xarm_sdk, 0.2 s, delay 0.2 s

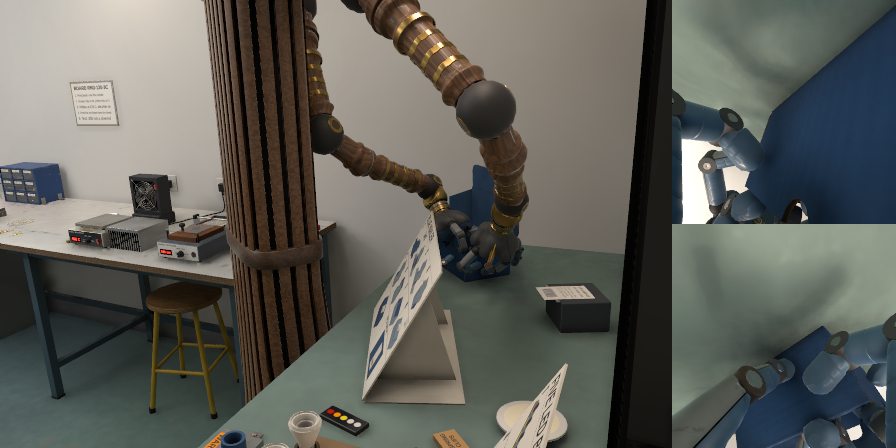R 432 -230 34, 12 52 -85, -2 85 52, 15, tips 0 1 178, 34 0 132, 1 36 126, -100 0 179. L 402 -186 41, 0 -72 -69, 37 64 -67, 16, tips 0 1 179, 34 0 132, 0 -35 132, -34 0 132. Base. Camera -517 -1513 629, 35 90 -27, 92 -38 -5
right.set_servo_cartesian([432.3, -229.5, 33.9, 148.5, 6.3, 177.6])
right.set_gripper_position(67)
right.move_thumb(0.0, 1.3, 177.6)
right.move_index(34.4, -0.4, 131.9)
right.move_middle(1.4, 36.3, 125.7)
right.move_ring(-99.6, 0.2, 179.0)
left.set_servo_cartesian([401.7, -186.5, 40.9, -135.8, 15.5, 164.7])
left.set_gripper_position(68)
left.move_thumb(0.0, 0.7, 178.6)
left.move_index(34.0, 0.1, 131.8)
left.move_middle(0.5, -34.7, 131.8)
left.move_ring(-34.2, -0.1, 132.1)
base.move(0.0, 0.0, 0.0)

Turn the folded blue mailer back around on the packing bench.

right.set_servo_cartesian([433.0, -231.4, 24.2, 150.7, 6.3, 172.3])
right.set_gripper_position(60)
right.move_thumb(0.0, 2.0, 176.6)
right.move_index(34.5, -0.4, 131.8)
right.move_middle(-0.3, 34.7, 131.8)
right.move_ring(-99.7, 0.3, 178.9)
left.set_servo_cartesian([400.0, -185.6, 41.7, -136.1, 16.5, 166.1])
left.set_gripper_position(63)
left.move_thumb(0.0, -0.4, 178.6)
left.move_index(33.7, 0.1, 131.4)
left.move_middle(0.4, -34.2, 132.1)
left.move_ring(-34.3, -0.1, 132.0)
base.move(-0.1, 0.0, 0.0)
